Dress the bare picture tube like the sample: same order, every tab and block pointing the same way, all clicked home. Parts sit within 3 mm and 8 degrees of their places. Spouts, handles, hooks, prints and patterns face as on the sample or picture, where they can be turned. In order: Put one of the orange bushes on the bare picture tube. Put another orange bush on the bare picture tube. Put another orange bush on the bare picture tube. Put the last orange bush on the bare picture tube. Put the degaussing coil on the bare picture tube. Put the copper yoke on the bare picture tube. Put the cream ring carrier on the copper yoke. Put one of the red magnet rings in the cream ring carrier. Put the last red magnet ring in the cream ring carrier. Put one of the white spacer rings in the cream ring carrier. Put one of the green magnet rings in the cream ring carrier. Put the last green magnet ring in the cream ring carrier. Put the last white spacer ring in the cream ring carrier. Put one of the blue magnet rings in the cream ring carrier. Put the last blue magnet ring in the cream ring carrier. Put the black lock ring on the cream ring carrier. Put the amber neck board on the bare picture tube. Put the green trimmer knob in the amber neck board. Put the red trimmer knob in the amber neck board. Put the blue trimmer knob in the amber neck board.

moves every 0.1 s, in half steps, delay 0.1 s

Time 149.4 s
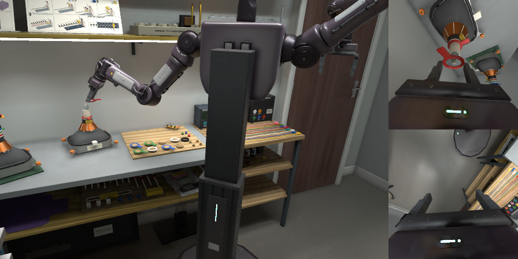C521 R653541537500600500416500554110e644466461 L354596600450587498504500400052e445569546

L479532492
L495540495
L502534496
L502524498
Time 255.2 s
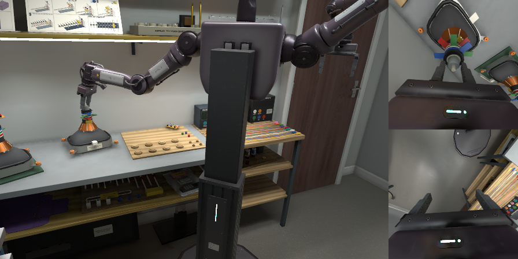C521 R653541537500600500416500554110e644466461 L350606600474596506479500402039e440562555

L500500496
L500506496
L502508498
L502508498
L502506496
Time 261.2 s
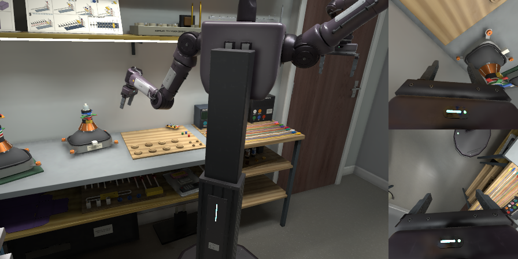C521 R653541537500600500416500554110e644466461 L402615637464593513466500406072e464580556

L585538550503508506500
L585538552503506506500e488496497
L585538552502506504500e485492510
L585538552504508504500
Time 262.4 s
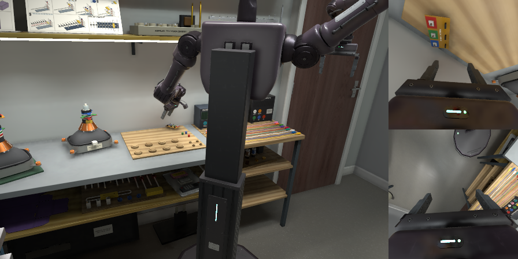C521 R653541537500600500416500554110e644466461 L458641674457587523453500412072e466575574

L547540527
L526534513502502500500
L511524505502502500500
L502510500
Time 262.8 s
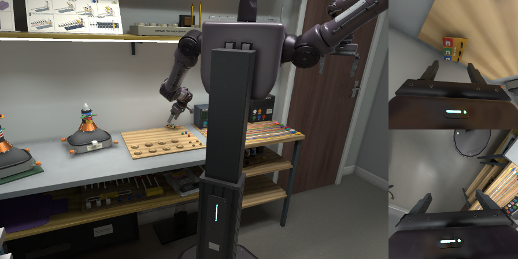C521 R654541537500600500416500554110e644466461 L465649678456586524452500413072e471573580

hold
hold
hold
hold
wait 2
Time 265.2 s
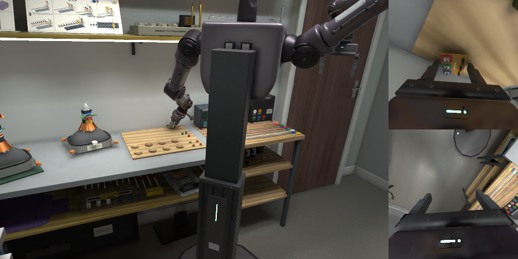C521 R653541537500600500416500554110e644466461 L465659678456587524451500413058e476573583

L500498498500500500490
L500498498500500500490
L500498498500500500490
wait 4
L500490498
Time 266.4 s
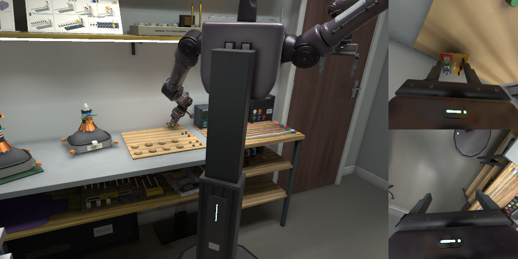C521 R653541537500600500416500554110e644466461 L465654677457587525449500414055e471573580

L481492462500520500500
L476498450500526500500
L473498441500530500500
L470500435500534500500
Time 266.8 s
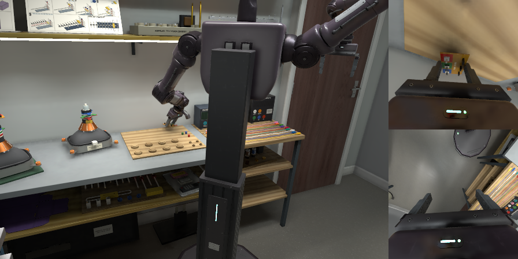C521 R653541537500600500416500554110e644466461 L460653666462587533434500425055e459575566

L470498433500534500500
L472498433500534500500e434466439
L472498435500534500500
L473500439500532498500
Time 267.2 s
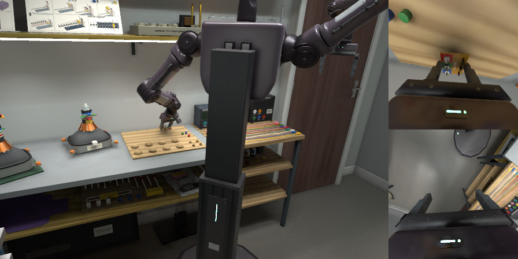C521 R653541537500600500416500554110e644466461 L454653652472586542416500445055e444567551

L477500444500528498500
L483502456500522500500
L488506467500516500500
L494516483500510500500
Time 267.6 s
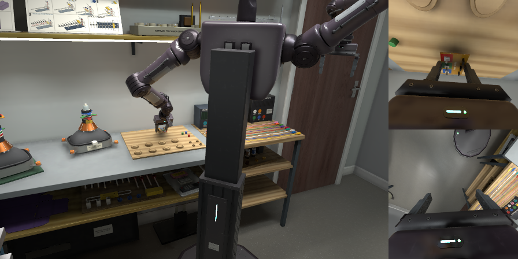C521 R653541536500600500416500554110e644466461 L450654642481587546408500461055e437560544

L497526492
L498524496
L500516496500500500520
hold
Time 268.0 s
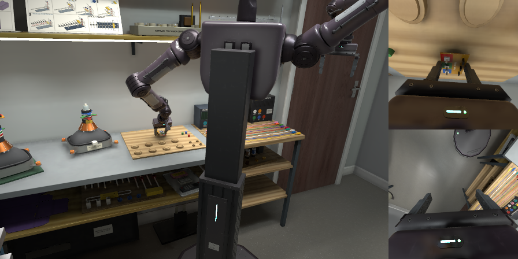C521 R653541537500600500416500554110e644466461 L449659641482587546407500463055e438561544

hold
L500498498
hold
hold
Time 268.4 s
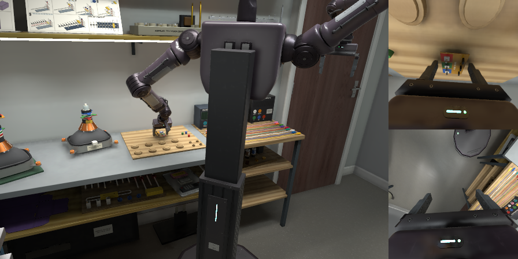C521 R653541537500600500416500554110e644466461 L449659641482587546407500463075e438561544

hold
hold
L500488498500500500531
L500476498e488486501
L500462498
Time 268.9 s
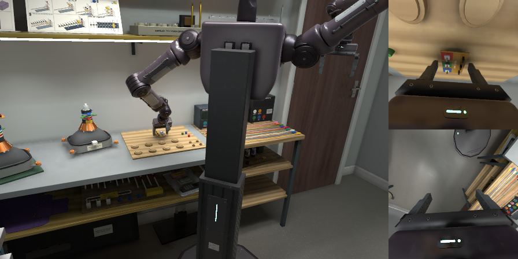C521 R653541537500600500416500554110e644466461 L449657641482587546407500463075e437560544

L500454498
L500466498500494500500
L500482498500488500500
L500492500498482500500
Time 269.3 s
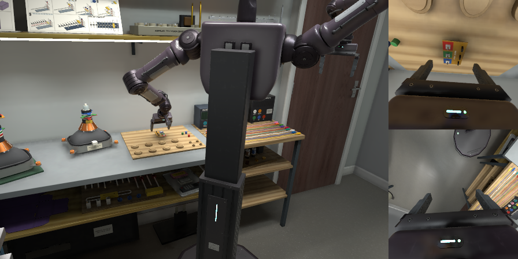C521 R653541537500600500416500554110e644466461 L449650641480587545409500459106e435558543

L498496500498474500500
L498500498498468498500
L498500496498466498500
L498498496498464498500
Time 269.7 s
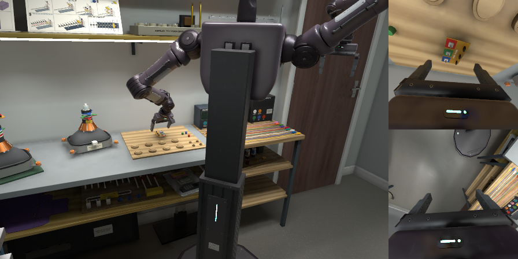C521 R653541537500600500416500554110e644466461 L449650641471588538421500439106e441564543

L498498496498462498500
L500498498498462498500
L500498498498464498500e534530514
L498498496498464496500
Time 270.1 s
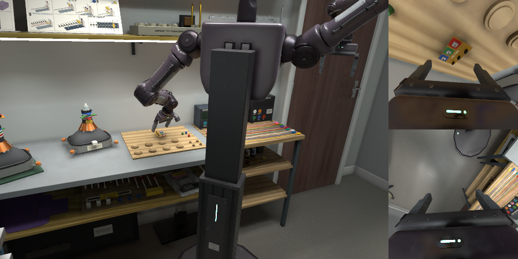C521 R653541537500600500416500554110e644466461 L448650641463589526441500419106e449572545

L498498496500464496500
L500500496500464498500
L500498498498462498500
L500498498498462496500
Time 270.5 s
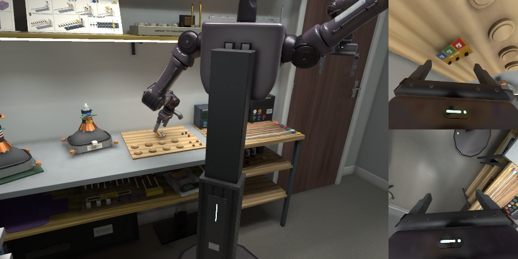C521 R653541537500600500416500554110e644466461 L448650640459590514467500406106e457578548

L502498498500464496500
L502498496500464498500
L500498496500464498500
L500498498502464498500
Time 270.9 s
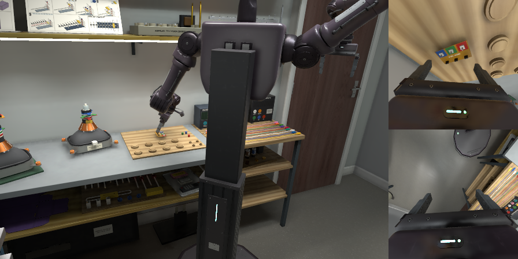C521 R653541537500600500416500554110e644466461 L448650640459591502495500400106e464582552

L502498498502462498500
L502498498500462496500
L502500498500466496500
L502498498502470498500
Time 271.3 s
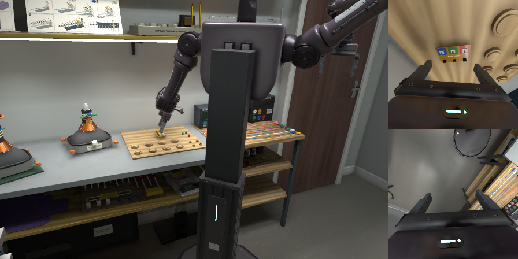C521 R653541537500600500416500554110e644466461 L449650640463592491523499403106e469583556

L502498498502474500500
L500498498500482500500
L500498498500490498500
hold
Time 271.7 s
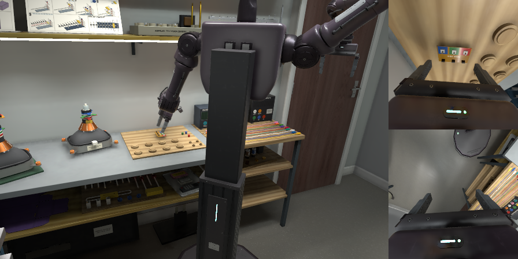C521 R653541537500600500416500554110e644466461 L449650640466593486537500407106e471583559

hold
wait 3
L498510496500500502500
L498520496
L500532498
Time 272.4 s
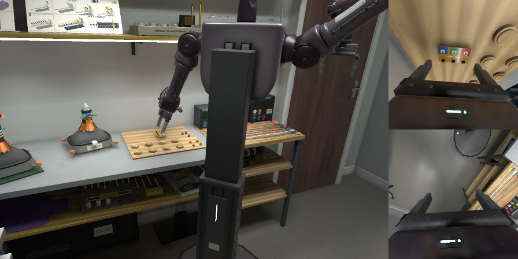C521 R653541537500600500416500554110e644466461 L449651639465593486537500407106e471583559

L500538500
L500534498
L500522498
L500510498
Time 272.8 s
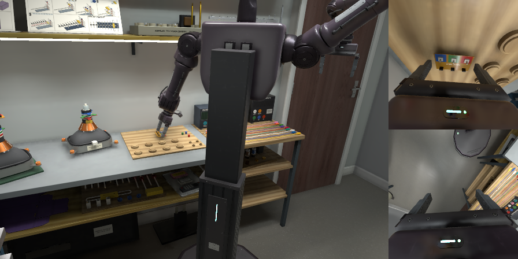C521 R653541537500600500416500554110e644466461 L449659640465593486537500407106e471583561

hold
hold
L500498498502500500460
L500500498500500500460
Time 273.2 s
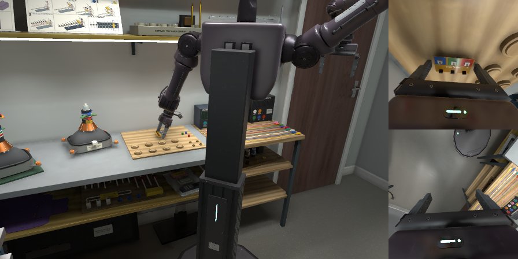C521 R653541537500600500416500554110e644466461 L449660640465593486537500407106e471583561

L500500498500500500460
hold
L500498498
L500498498500500500460
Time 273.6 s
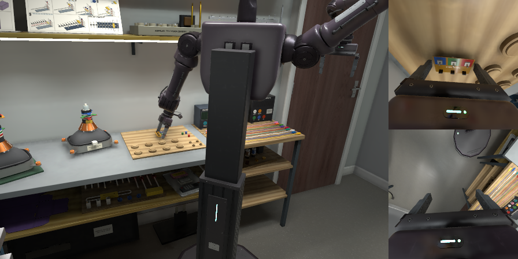C521 R653541537500600500416500554110e644466461 L449660640465593486537500407091e471583561

L500498498500500500490
L500498498500500500490
L500498500500500500490
hold
L500498498
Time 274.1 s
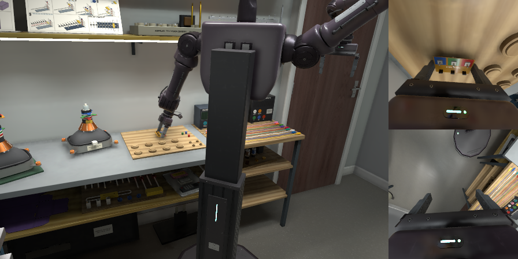C521 R653541537500600500416500554110e644466461 L449660640465593486537500407089e471582561

hold
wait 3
L500488498
L500476498
L498460498
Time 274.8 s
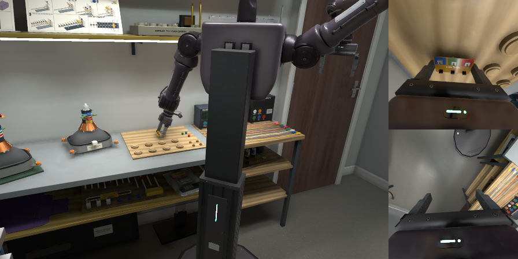C521 R653541537500600500416500554110e644466461 L449657640465593486537500407089e471583560

L491444495500504500500
L469440492500512500500
L446446488500518500500
L428446484500524500500
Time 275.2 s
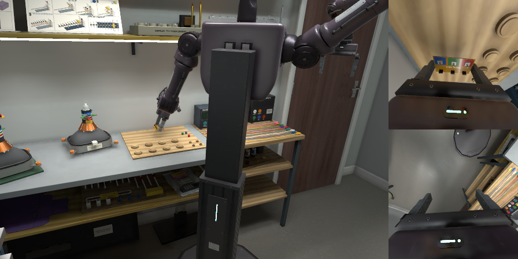C521 R654541537500600500416500554110e644466461 L442645638464593489530500404089e469583555

L417444480500528500500
L413444480500530502500
L415444480500530502500e482492488
L415444482500530500500e485492496
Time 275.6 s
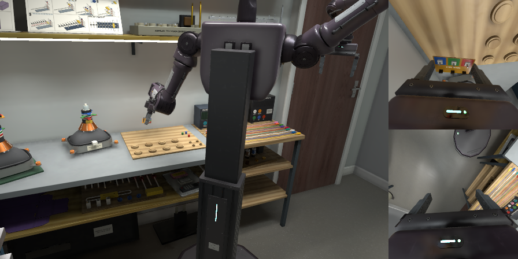C521 R653541536500600500416500554110e644466461 L424633634462593498507501400089e465582549

L413444480498530500500
L415444480498530500500
L415444480500530500500
L415444480500528500500
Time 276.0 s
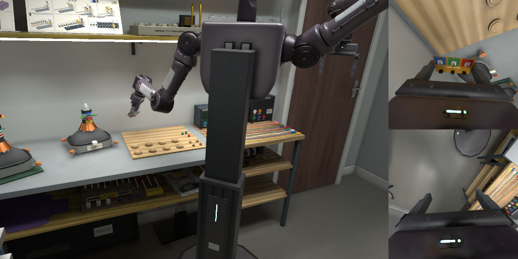C521 R653541537500600500416500554110e644466461 L404621630463593506483500401089e463581550

L415442480500528502500
L415442482500530502500
L415442482500530500500
L417442480500530500500e455464531
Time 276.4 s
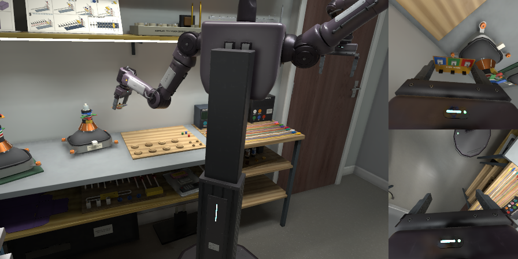C521 R653541537500600500416500554110e644466461 L385609626465593515461500408089e458577557

L419444477500530502500
L421448477500528500500
L426452473500526500500
L433460462500528502500
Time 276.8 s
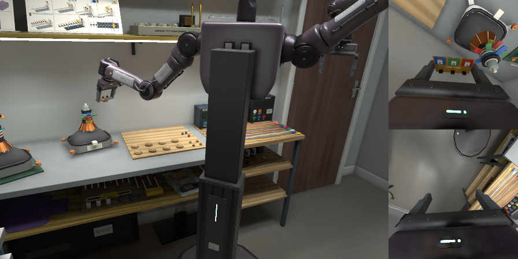C521 R653541537500600500416500554110e644466461 L367598621470593522442501419089e446566561

L442472449500528502500
L451484439500524500500e472474485
L460492434500522500500e484486488
L468498437500520500500e488490485
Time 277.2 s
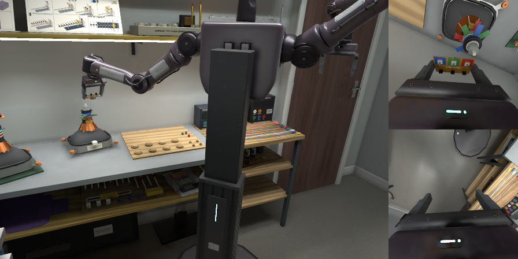C521 R653541537500600500416500554110e644466461 L356594609475592529426501432089e439560558

L476502447498516502500
L484506464498510502500
L491510479500506500500
L497506490
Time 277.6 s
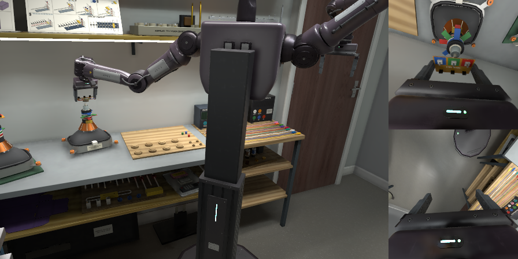C521 R653541537500600500416500554110e644466461 L352596601477592531420500440089e437558555

hold
hold
hold
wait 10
L504506498
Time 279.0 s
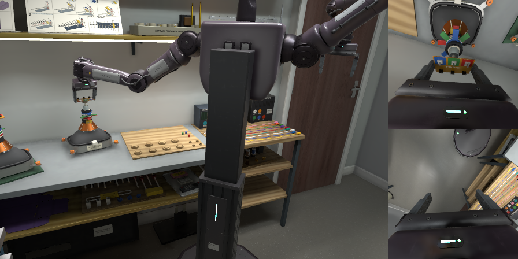C521 R653541537500600500416500554110e644466461 L351596601477592531420500440089e437558554

L504512498
L502516496500500502500
L500514496
L502514498
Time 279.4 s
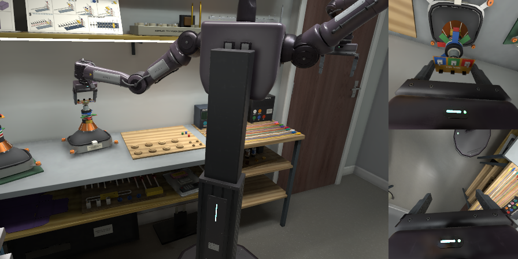C521 R653541537500600500416500554110e644466461 L352600600477592531420500440089e438560553

L502512498
L502506498
hold
hold
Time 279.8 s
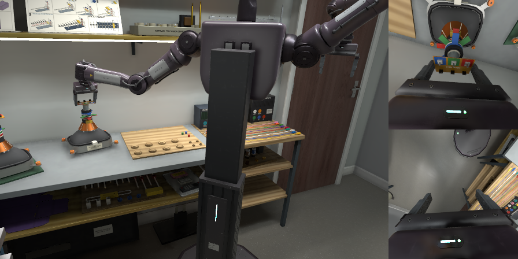C521 R653541536500600500416500554110e644466461 L352601601476592531420500440089e438560552

L502514498
L502522498
L502528498
L502536498
hold
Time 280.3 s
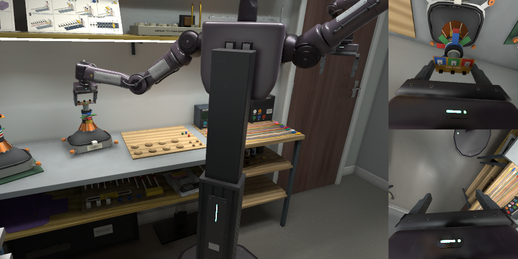C521 R654542536500600501416500554110e644466461 L352601601475592531420499440089e438560551

hold
L502524498
L504514498
L504502498
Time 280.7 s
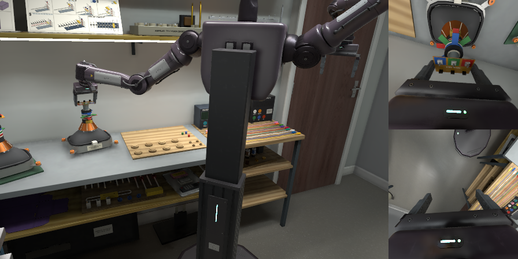C521 R654542536500600501416500554110e644466461 L352601600476592532420500439089e438560552

L504492498
L504490496
hold
hold
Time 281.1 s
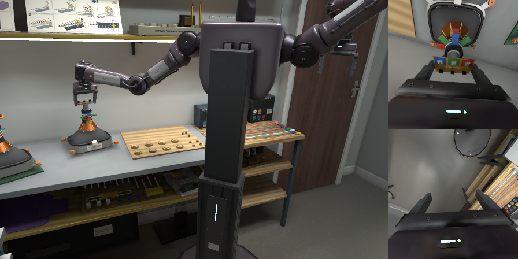C521 R653541537500600500416500554110e644466461 L352601601476592531420500440089e439561552

L504490498498500500513
hold
hold
hold
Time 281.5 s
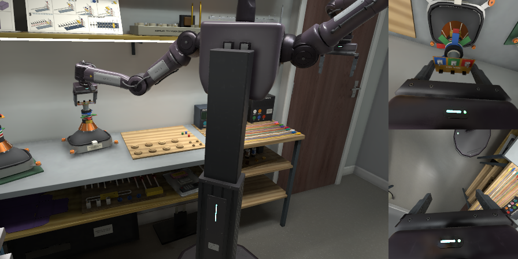C521 R653541537500600500416500554110e644466461 L351600601476592531420500440096e439560553

hold
hold
hold
L500500496
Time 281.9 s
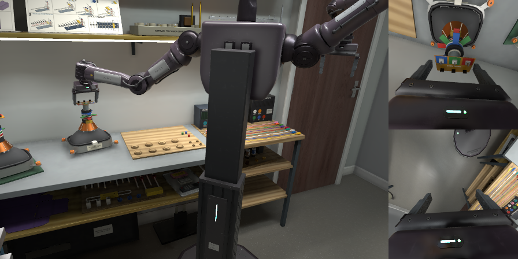C521 R653541537500600500416500554110e644466461 L352600601476592530420499440102e438560553

hold
hold
hold
L502488498
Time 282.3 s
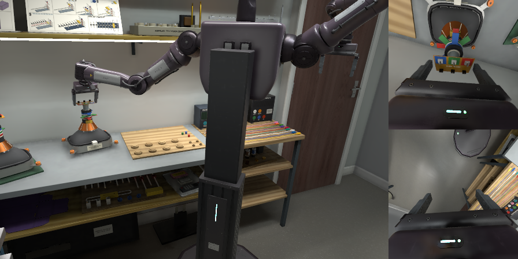C521 R653541537500600500416500554110e644466461 L352600600476592530420499440102e438560553

L502476500
L502464502
L507462507500498500460e504496532
L519472524500492500460e516508536
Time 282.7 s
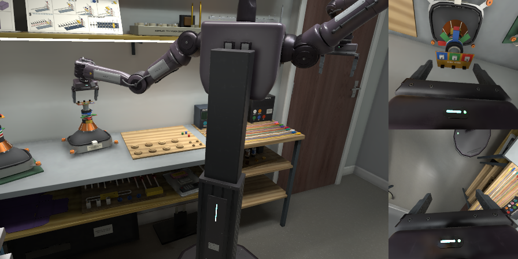C521 R653541537500600500416500554110e644466461 L352594601476592530421499439102e438559557

L533490542502488500460
L551504554502484500460
L567514558502480502460
L583524551502478502460
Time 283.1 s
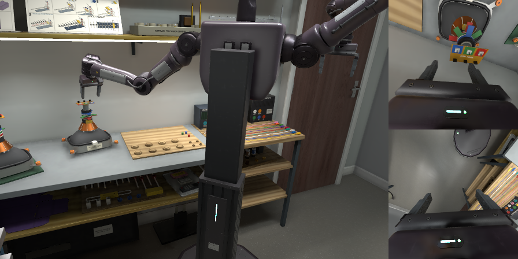C521 R653541537500600500416500554110e644466461 L361593611473592528428500431063e447566563

L591534538502478502465
L594538529502478502500
L593540523502478502500
L593542521502478502500
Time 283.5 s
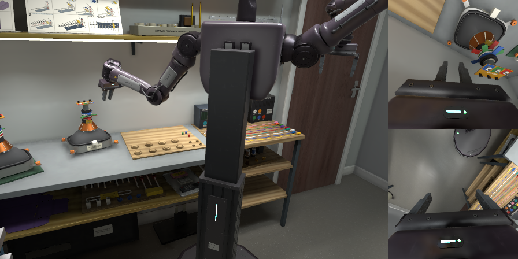C521 R653541537500600500416500554110e644466461 L381601621466591524441499419027e463579559

L593542523502478502500
L594542525502478502500
L594540525502478502500
L593540523502478502500
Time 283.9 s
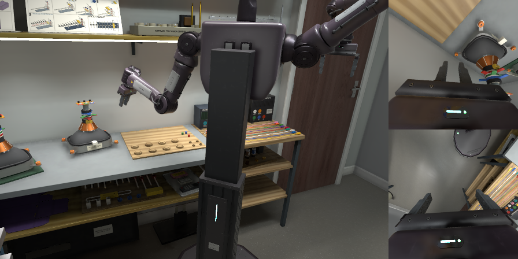C521 R653541537500600500416500554110e644466461 L402611626461590519456499410027e469584547

L593542523502480502500
L593542523502480502500
L593542523500478502500
L593542523500478502500
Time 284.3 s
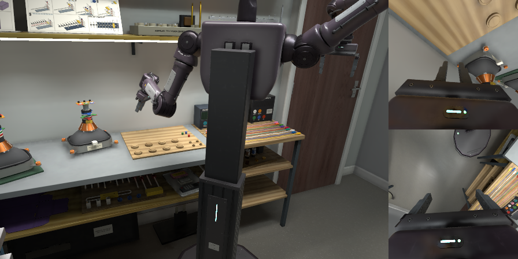C521 R653541537500600500416500554110e644466461 L423620632456589513472500404027e465583541

L596542525502478500500
L595540523502480500500
L595540523500480502500
L593542523500478502500
